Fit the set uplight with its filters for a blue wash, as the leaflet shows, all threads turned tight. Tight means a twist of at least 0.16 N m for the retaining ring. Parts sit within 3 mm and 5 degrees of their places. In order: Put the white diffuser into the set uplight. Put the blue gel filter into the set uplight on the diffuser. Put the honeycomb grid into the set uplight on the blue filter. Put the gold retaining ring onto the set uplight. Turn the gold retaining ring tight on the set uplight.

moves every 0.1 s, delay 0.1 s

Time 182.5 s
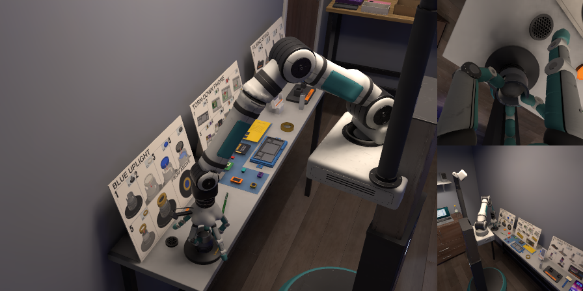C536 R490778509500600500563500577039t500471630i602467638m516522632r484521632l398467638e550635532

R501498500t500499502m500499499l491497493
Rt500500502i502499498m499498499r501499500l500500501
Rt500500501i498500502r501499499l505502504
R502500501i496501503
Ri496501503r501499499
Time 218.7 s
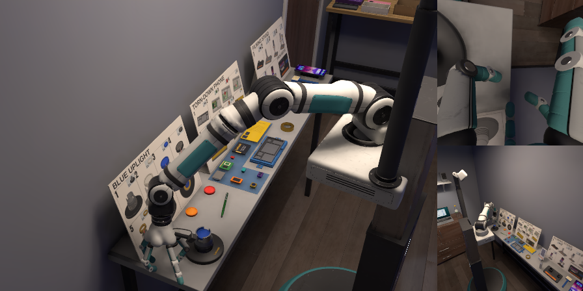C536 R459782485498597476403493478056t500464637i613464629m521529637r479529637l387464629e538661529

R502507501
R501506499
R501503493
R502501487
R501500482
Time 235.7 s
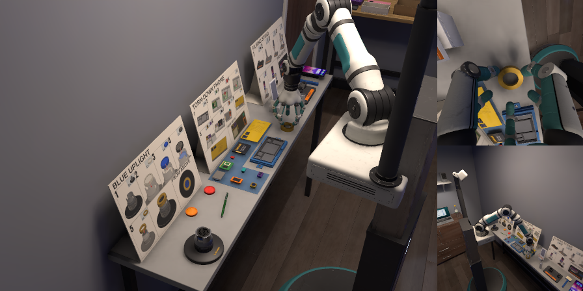C536 R576779688500600500492500400072t500456647i542487647m526535646r474535646l458486646e596636628

R500518498
R500517499
R500512499
R501508499
R501503499
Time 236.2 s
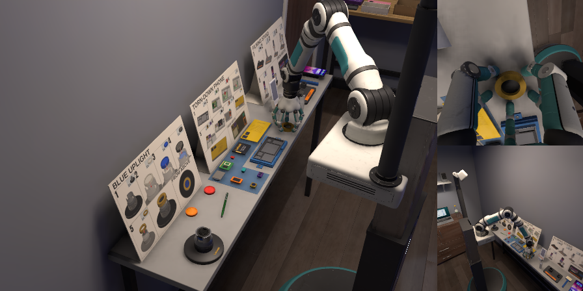C536 R576788688500600499492500400072t500456647i542487647m526535646r474535646l458486646e594642632

hold
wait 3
Rt500504500i497501500m498497500r502498500l503501500
Rt500507500i493502500m496495500r504495500l506502500
Rt500510500i490503500m494492500r506492500l509503500
Rt500505500i495501500m497496500r502496500l504501500
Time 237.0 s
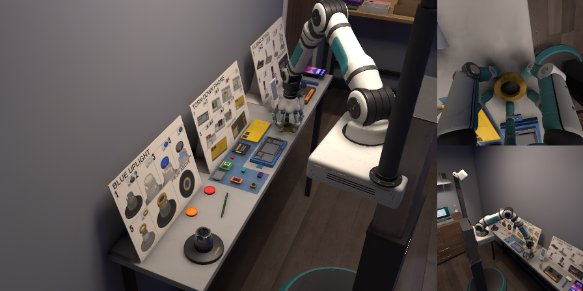C536 R576789688500600500492500400067t500459647i539488647m524533646r476534646l460487646e594642632

Rt500504500i495501500m497496500r502496500l504501500
Rt500502499i498500499m499498499r501499499
Rt500505498i493502498m496494498r504495498l506502498
Rt500508497i489503496m493491496r506492497l510503497
Rt500509497i488504496m493490496r507491497l510503496
R500499499r506492497
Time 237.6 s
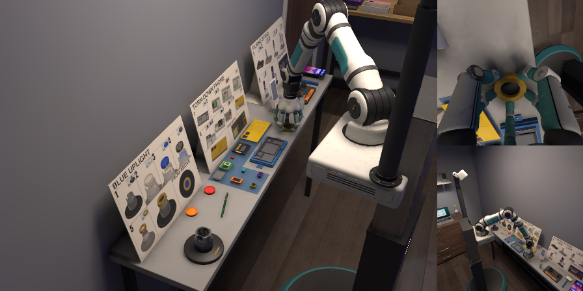C536 R576789688500600500492500400053t500466646i532490646m520529646r480527646l468489646e594642632

Rm494490496
Ri490503496l508503497
hold
R500495499
R500486499
R496476497502499501500
R488468493506497503500
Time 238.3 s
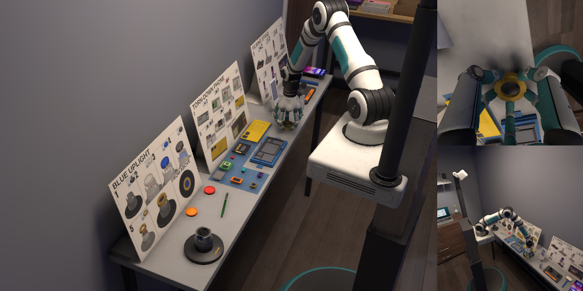C536 R576785688500600500492500400053t500466646i532490646m520528646r480527646l468489645e594641631

R479468488510495504500
R471473484513493505500
R466479481515491506500m495489496
R465481479515491507500
R466482477515491508500
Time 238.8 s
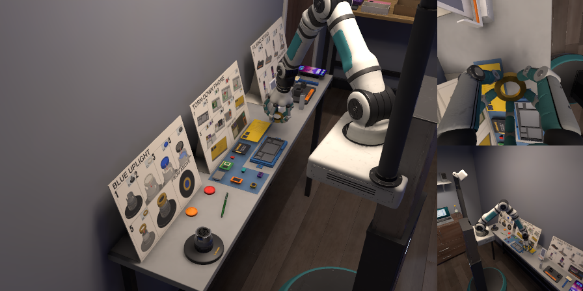C536 R561771681490597522504522403053t500466646i532490646m520528646r480527646l468489645e592626618

R467482476515491508500
R468483474514491508500
R467483471513491509500
R466484469513490510500
R468484467513490510500
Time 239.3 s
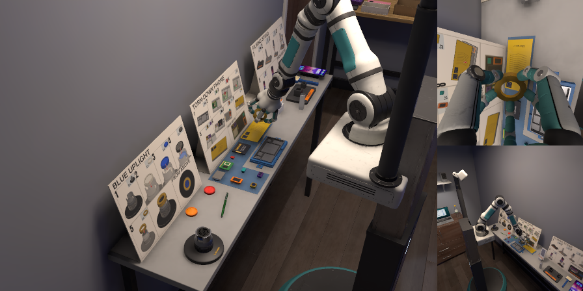C536 R542761667470585544514549414053t500466646i532490646m520528646r480527646l468490645e587617605

R469484465512489510500
R468485462510488510500
R468487459508488509500
R470489457506488506500
R471490456503488504500
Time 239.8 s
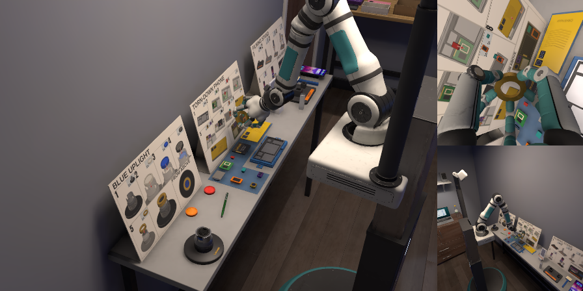C536 R523753647447569550521568430053t500466646i532490646m520528646r480527646l468490645e581614594

R472492456501488503500i491503497r505491497l507503498
R474494455500488502500
R475495453499488501500
R475496453499487500500
R476497453499487500500
